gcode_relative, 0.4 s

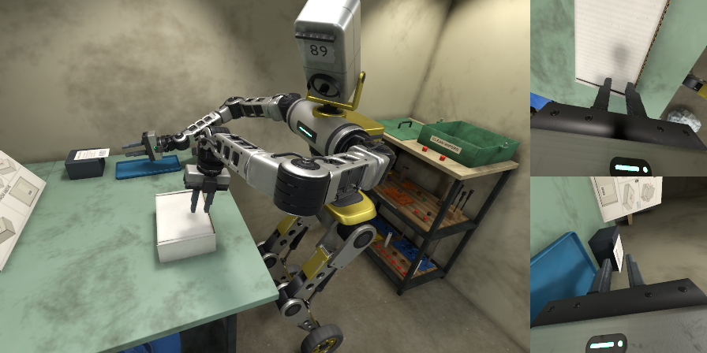R 655 -413 100, 98 -11 -14, 15 0 99, 26. L 452 60 127, 24 -1 -97, -97 1 -24, 26. Base. Camera 530 660 599, -35 -78 -52, -93 37 7

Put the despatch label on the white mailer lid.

T1 G91 G1 X21.3 Y-42.1 Z-13.2 A0.3 B-2.2 C0.6 S26.0
T2 G91 G1 X59.5 Y43.0 Z15.4 A0.2 B12.0 C0.1 S0.0
